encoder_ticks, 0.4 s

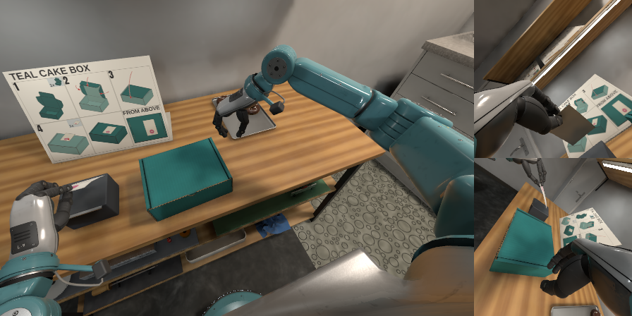R joints 71 45 -56 98 83 -69 -18, 534 -164 159, 0 0 -100, 47 88 0, 25, tips 15 27 124, 21 67 125, 4 67 125. L joints 69 65 -110 140 -55 -88 109, 467 234 189, 87 0 -50, -50 -1 -87, 0, tips 16 -39 123, 21 -50 125, 4 -50 124. Torso joints 267. Base. Camera 154 -28 536, 59 -24 -77, -37 -93 0
2853,2558,1411,3166,2987,1259,1846,25,15,27,124,21,67,125,4,67,125,2835,2789,795,3638,1428,1051,3283,0,16,-39,123,21,-50,125,4,-50,124,267,0,0,2048

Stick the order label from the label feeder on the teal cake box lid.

2853,2559,1411,3167,2987,1258,1846,25,15,27,124,21,67,125,4,67,125,2812,2525,856,3568,1496,910,3148,0,16,-46,121,20,-43,123,4,-48,124,266,0,0,2048
